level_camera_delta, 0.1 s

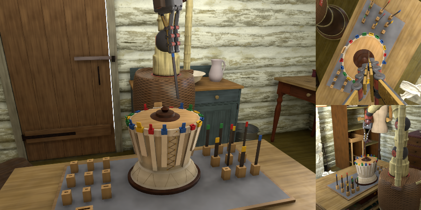R 50 48 768, 12 99 -7, 67 -13 -73, 2. Base. Camera 551, 0 32 95, 100 0 0

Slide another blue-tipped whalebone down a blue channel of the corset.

R446499512499496500498 B500500500
